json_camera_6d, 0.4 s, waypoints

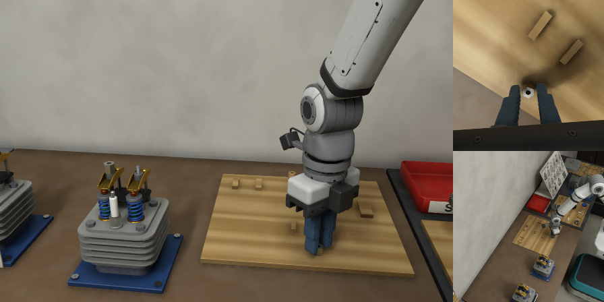R 147 144 722, 0 92 40, 81 -24 54, 21. Base. Camera 450, 0 -92 -40
{"arm": {"position": [0.147, 0.144, 0.722], "rotation": [-0.587, -0.321, 0.744, 0.810, -0.235, 0.537], "gripper": 0.021}, "base": [0.000, 0.000, 0.000]}

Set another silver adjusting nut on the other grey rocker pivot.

{"arm": {"position": [0.147, 0.149, 0.723], "rotation": [-0.586, -0.322, 0.743, 0.810, -0.236, 0.537], "gripper": 0.000}, "base": [0.000, 0.000, 0.000]}
